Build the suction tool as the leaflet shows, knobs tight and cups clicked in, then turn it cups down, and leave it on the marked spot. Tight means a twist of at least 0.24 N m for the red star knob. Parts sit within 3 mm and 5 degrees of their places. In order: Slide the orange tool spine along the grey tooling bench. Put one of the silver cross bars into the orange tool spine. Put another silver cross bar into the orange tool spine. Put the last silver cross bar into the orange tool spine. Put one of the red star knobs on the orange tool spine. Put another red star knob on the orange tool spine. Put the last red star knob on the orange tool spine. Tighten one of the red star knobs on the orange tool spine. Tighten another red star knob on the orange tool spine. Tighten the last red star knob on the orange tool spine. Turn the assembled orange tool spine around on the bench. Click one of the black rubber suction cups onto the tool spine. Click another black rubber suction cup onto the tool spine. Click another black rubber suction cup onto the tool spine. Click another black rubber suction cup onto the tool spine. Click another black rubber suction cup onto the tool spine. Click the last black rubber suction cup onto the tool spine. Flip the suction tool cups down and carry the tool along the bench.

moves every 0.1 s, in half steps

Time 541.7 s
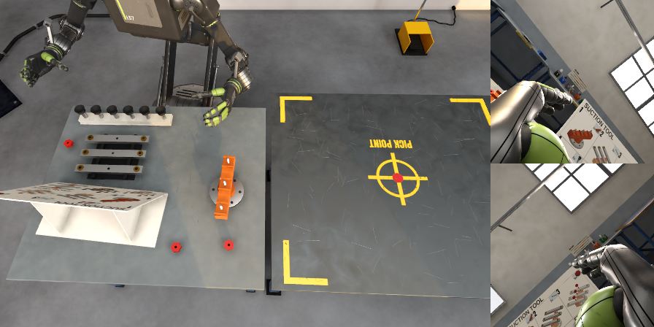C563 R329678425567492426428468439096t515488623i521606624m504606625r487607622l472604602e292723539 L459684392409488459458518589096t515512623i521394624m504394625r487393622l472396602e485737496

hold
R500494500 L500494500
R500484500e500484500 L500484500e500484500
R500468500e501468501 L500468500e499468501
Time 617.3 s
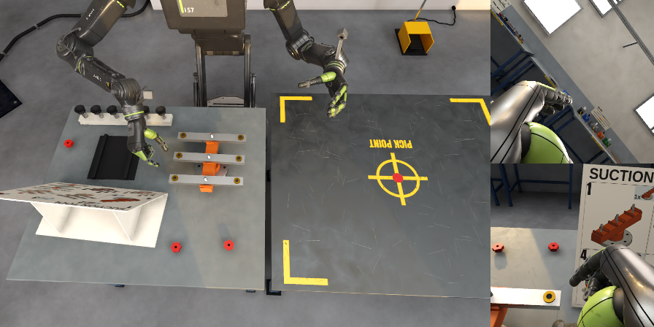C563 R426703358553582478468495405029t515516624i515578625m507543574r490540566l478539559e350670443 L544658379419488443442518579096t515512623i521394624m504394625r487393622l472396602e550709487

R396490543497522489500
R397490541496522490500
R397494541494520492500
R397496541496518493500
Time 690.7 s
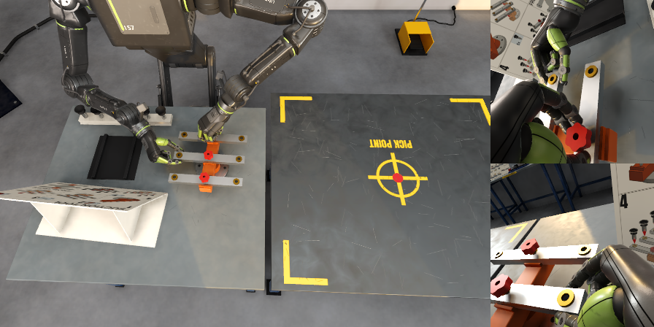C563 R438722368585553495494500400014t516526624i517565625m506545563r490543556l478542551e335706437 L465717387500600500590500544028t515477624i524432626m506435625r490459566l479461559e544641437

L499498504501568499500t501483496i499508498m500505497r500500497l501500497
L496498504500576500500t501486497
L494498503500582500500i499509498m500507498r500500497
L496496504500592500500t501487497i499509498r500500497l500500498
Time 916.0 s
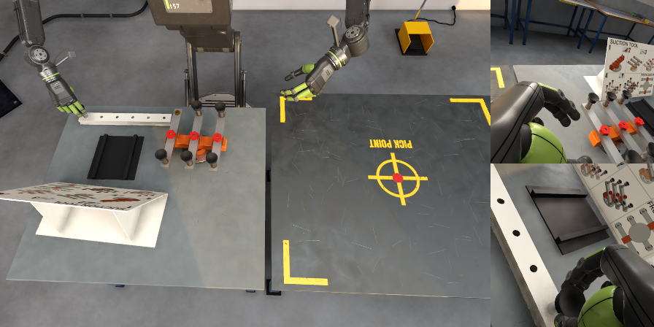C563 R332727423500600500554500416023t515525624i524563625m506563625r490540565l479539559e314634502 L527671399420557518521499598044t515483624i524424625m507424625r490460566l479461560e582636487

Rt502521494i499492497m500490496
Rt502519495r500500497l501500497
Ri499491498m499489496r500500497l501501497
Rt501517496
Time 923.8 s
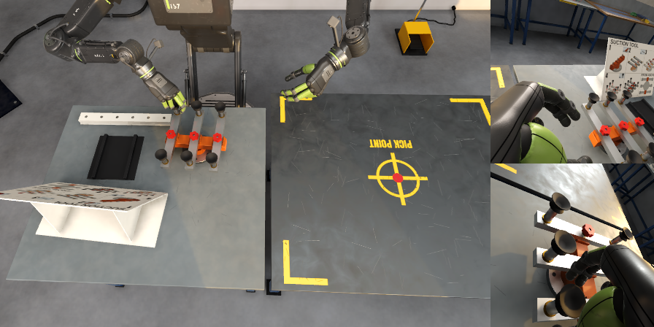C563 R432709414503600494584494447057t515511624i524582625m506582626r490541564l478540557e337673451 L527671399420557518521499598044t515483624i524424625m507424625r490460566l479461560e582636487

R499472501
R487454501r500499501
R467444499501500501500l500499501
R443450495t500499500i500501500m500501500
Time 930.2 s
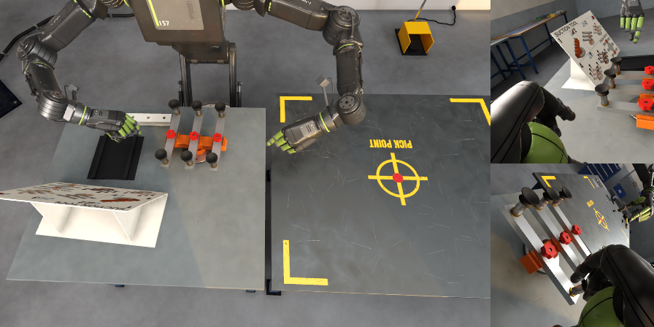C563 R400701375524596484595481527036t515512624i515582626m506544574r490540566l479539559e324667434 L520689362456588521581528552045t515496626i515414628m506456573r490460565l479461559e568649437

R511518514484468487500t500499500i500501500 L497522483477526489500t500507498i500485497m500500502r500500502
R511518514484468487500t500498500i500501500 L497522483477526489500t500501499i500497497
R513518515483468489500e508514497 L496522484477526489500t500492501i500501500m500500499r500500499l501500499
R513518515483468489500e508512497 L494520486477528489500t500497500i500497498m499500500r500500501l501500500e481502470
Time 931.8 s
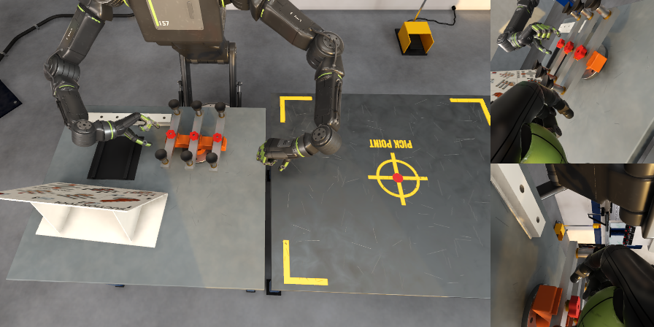C563 R414718387573567489522492597038t515510625i515583626m506544575r490540567l479539560e337682430 L514710353473595482588516455041t515491624i515415626m506456574r490460566l479461560e556657420

R513520513483470489500e518506487 L482516513480530503500t500499500i500501500
R510516513486472489500 L479514516483530506500t500497500
R506508508490482493500 L477514520483532509500t500499500
L477514523483532509500t500499500i500502500
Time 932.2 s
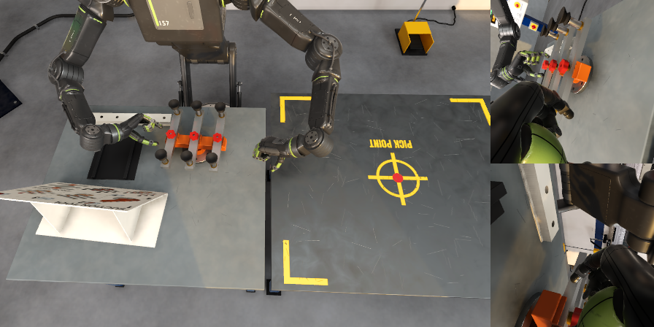C563 R416721389579561496505500600038t515510625i515583626m506544575r490540567l479539560e340684428 L509713357463590477574513434038t515490624i515416626m506456574r490460566l479461560e555659420

R499498501500500500500 L476512524484530510500t500495500i500506500m500500499r500500498l500500498
L473510527487532510500t500499500i500501500m500501500r500500499l500500499
L470508530489532511500t500501500i500498500m500500501
L470510533489532514500m500500501r500500501l500500501
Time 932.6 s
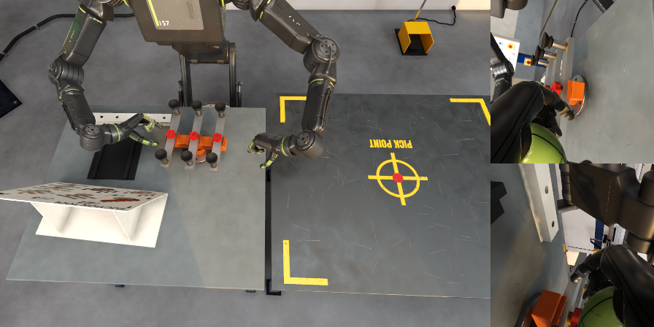C563 R416721389579561496506500600038t515510625i515583626m506544575r490540567l479539560e340684428 L503716363450584479555511417037t515488624i515417626m506457574r490460565l478461559e554662420

L470508535489532514500
L469506537490532513500
L468506536492532514500
L468508536490532516500e491510494
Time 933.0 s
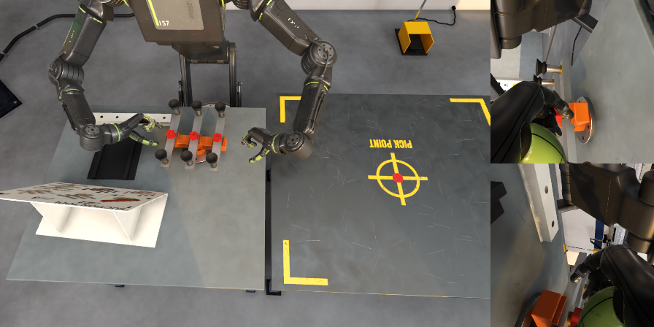C563 R416721389579561496506500600038t515510625i515583626m506544575r490540567l479539560e340684428 L496718370437576486532510406038t515490624i515416626m506456575r490460566l478461560e553665421

L469508534490532516500e491508494
L469506534492532514500
L468506536492532514500
L468506536492532514500
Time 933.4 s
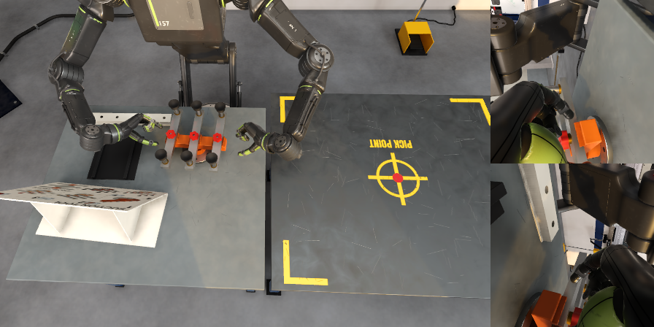C563 R416721389579561496506500600038t515510625i515583626m506544575r490540567l479539560e340684428 L489719378426568498507505400038t515490624i515416626m506456575r490460566l478461560e551667420

L468508536492532514500
L469508531492528514500e473548504
L483504520494516509500e479546510
hold
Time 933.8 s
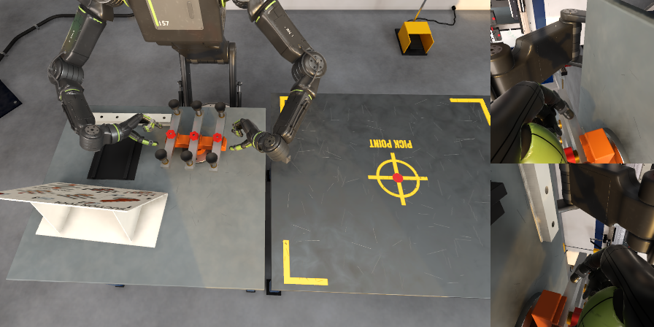C563 R416721389579561496506500600038t515510625i515583626m506544575r490540567l479539560e340684428 L484720384421561507491500400038t515490624i515416626m506456575r490460566l478461560e547675420

hold
L499498501
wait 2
R501498501
hold
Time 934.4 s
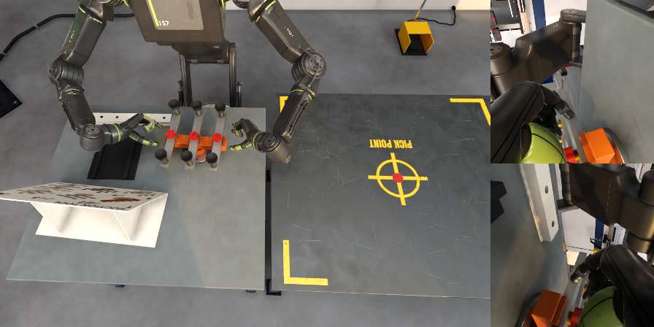C563 R416721389579561496506500600038t515510625i515583626m506544575r490540567l479539560e340684428 L484720384422562507491500400038t515490624i515416626m506456575r490460566l478461560e547675420

hold
R501500501 L499500501
R510510501 L487510501
R520520500500502500500 L476520502500498500500
R525524500 L470524502500496500500
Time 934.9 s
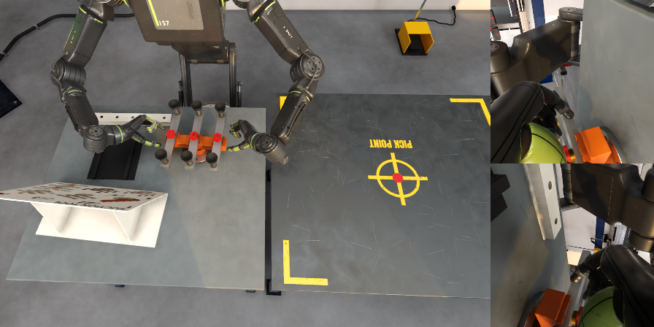C563 R418723389579562495506500600038t515510625i515583626m506544575r490540567l479539560e342685428 L482723384421561507491500400038t515490624i515416626m506456575r490460566l478461560e546676420

R525522500 L470522502
R521518501 L475520503500498500500
R520514500 L477516503
R517512500 L479514502
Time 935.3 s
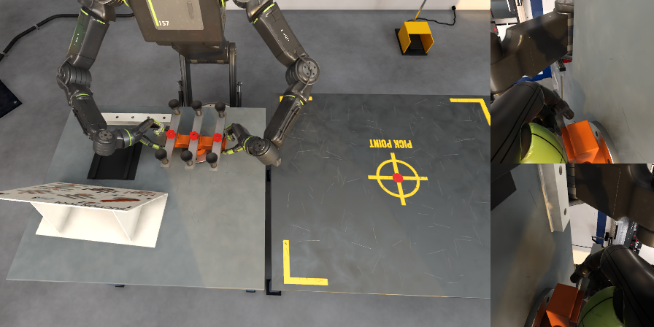C563 R424728388579561495506500600038t515510625i515583626m506544575r490540567l479539560e346687427 L476728384421561506493500400038t515490624i515416626m506456575r490460566l478461560e542679419

R516512501 L482512501
R510508501 L489506503
hold
hold
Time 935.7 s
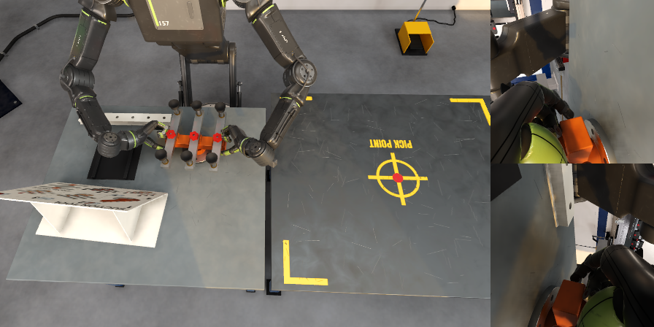C563 R426730388579561495507500600038t515510625i515583626m506544575r490540567l479539560e348688426 L473730384421561506493500400038t515490624i515416626m506456575r490460566l478461560e541681419

Rt500505500i500495500 Lt500495500i500505500
hold
Lt500495500
Rt500504500i500495500 Lt500496500i500505500
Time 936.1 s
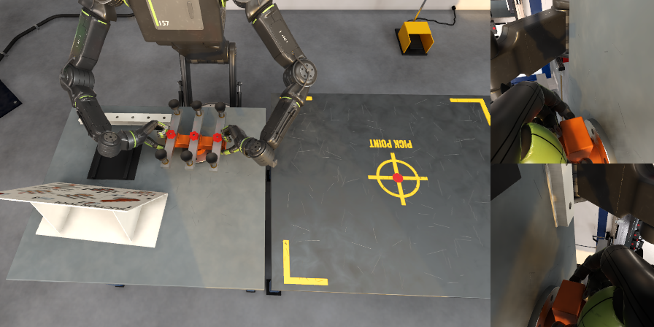C563 R426729388579561495507500600031t515515625i515578626m506544575r490540567l479539560e348688426 L473730384421561506493500400031t515485624i515421626m506456575r490460566l478461560e541681419

Ri500495500 Lt500497500i500505500
Rt500504500i500495500 Lt500497500i500505500
Rt500504500i500495500 Lt500496500i500506500
Rt500504500i500495500 Lt500496500i500506500
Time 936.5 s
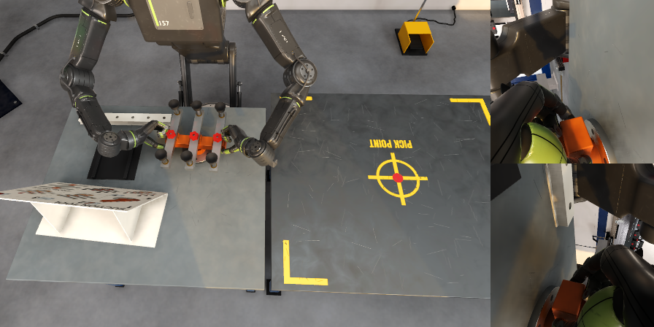C563 R426729388579561495507500600024t515519625i516573626m506544575r490540567l479539560e348688426 L473730384421561506493500400024t515481624i515427626m506456575r490460566l478461560e541681419

Rt500504500i500499500 Lt500496500i500503500
Rt500501500i500498500r500500499 Lt500499500
Rt501514497i501485496m500500498r500500498l500500499 Lt501486497i502516496m500500498r500500498l501500499
Rt502527492i503471491m500500497r500500497l500500497 Lt503473492i504529490m500500497r500500497l501500497
Rt503536487i505463485m500500497r500500497 Lt503464487i505537485m500500497
Rm500500497r500500497l501501497 Lm500500497r500500497l501500497
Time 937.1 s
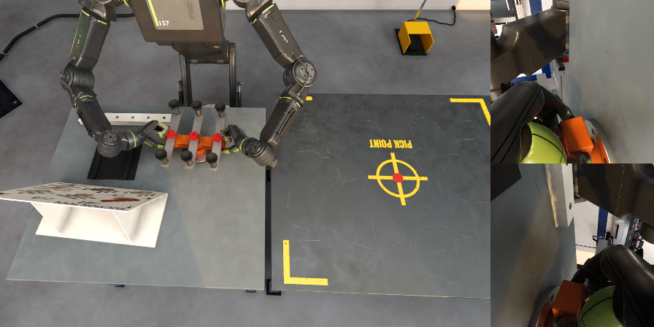C563 R426729388579561495507500600020t515522624i516571625m506544572r490540563l479539557e348688426 L473729384421561506493500400020t515478624i517429625m506456572r490460563l479461557e541681419

Rt504536487i506463485m500500497r500500497 Lt503465487m500500497r500500497l501499497
Rm500500497r500500497l501501498 Li504537485m500500497
Rm500500497r500500497l500500498 Lm500500497r500500497l500500498
R499498501 Lm500500497l500500498
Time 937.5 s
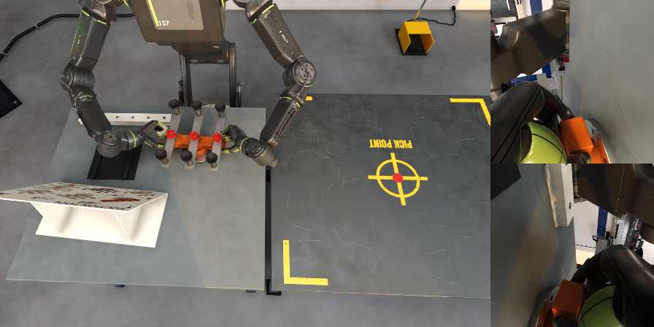C563 R426729388579561495507500600020t516522624i516570625m506544568r490540560l479540554e348688426 L473730384421561506493500400020t515478624i516429626m506456568r490460560l479461554e541681419

R499492501m500500497r500501497l500500498 L500492503m500500497r500499497l500500498
R499484501 L499484501
R499470501m500500497l500501498 L499470501i505536485m500500497l500499499
R499456501 L501456501r499499499l500499499
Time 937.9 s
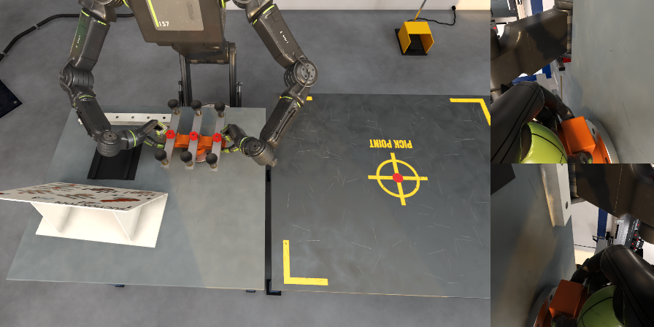C563 R426727388578562495507499600021t518521625i516570626m506544565r490541557l478541552e348688426 L473727384422562506493501400020t517478624i516430626m506456564r490459558l479460552e541680419

R497442503t501537486m500501498r500501499 L501442501
R497438503e484478490 L503432503m500499499r500499499l500499499
R494432503499502499500 L503432503
R494434503t499537486r499501499l500501499 L501436501e510476493
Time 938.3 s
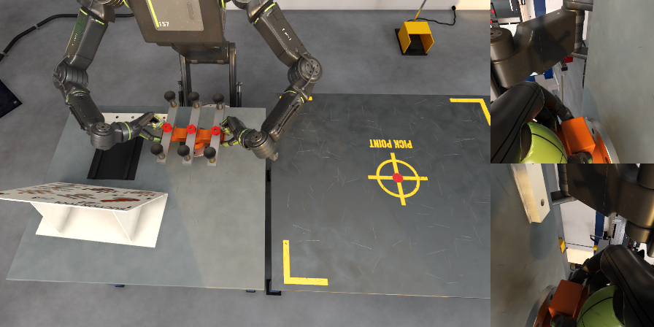C563 R426716388579562495507500600021t518521625i516569626m506545563r490542557l478541551e345684425 L473716384422562506492500400021t517478624i515430625m506455563r490458557l478459551e544677419

R496442501 L501444501r499499499e507478493
R496452501 L501450501e507482493
R497462503 L503460503e506488494
R497470503 L503470503e501492496
